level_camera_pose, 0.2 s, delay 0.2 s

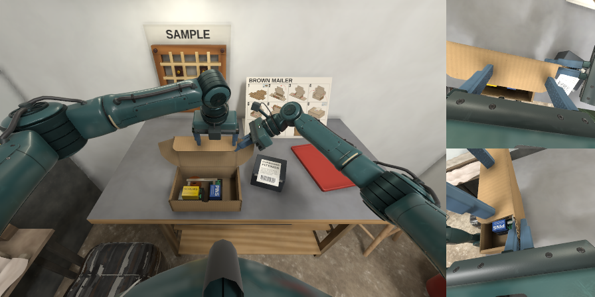R 46 405 457, -79 61 -2, 1 4 100, 2. L -21 351 422, 0 95 31, 100 1 -1, 100. Base. Head 0 42. Camera 1426, 0 67 74, 100 0 0
R511601364421561498501504600002 L495588356500595531600501499100 B500500500 E500500

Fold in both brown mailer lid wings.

R512601364421561498500504600000 L495578361499596527600501499100
